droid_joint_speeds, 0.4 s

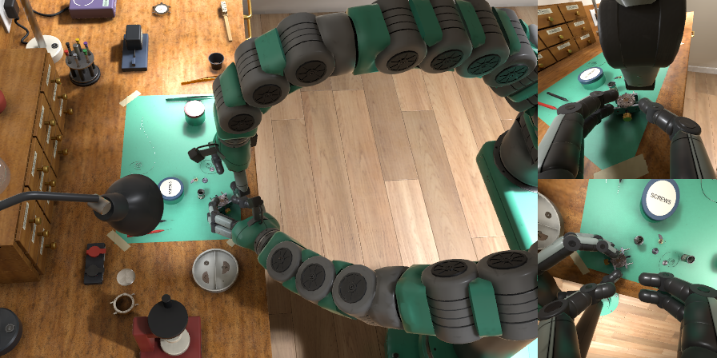R joints 5 16 -6 11 7 28 76, 752 -169 966, 7 -1 -100, 31 -95 3, 27, tips 0 -23 129, 12 21 131, -12 21 130. L joints -43 14 34 19 47 11 -44, 762 -137 922, 44 -81 -39, -90 -39 -20, 29, tips 0 24 146, 12 -20 146, -12 -26 147. Camera 789 461 1951, -10 -53 -84, -99 13 3

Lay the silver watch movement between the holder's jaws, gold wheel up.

[0.03, -0.05, 0.03, 0.03, -0.01, 0.02, -0.08, 0.78, 0.000, 0.000, 0.000, 0.000, 0.000, 0.000, 0.000, 0.000, 0.000, 0.01, 0.00, 0.00, 0.00, -0.01, 0.00, 0.00, 0.72, 0.000, 0.013, 0.003, 0.000, -0.011, 0.000, 0.000, -0.018, 0.003]
